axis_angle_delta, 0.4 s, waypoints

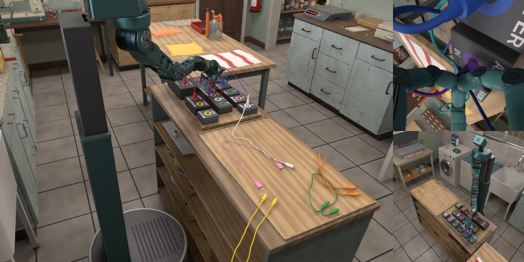R 649 436 963, 56 50 -66, -82 43 -38, 2, tips 0 -11 135, 6 3 133, -9 5 136. Base. Camera -170 -1155 1717, 34 77 -54, 92 -39 1

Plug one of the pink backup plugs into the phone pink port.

position: -2.0 -1.8 6.8; rotation: 0.77 -0.61 -0.18 0.2; gripper: 2.5; thumb: 0.0 -0.9 0.1; index: 1.2 0.6 0.3; middle: -0.9 0.5 0.1
base: 0.0 0.0 0.0
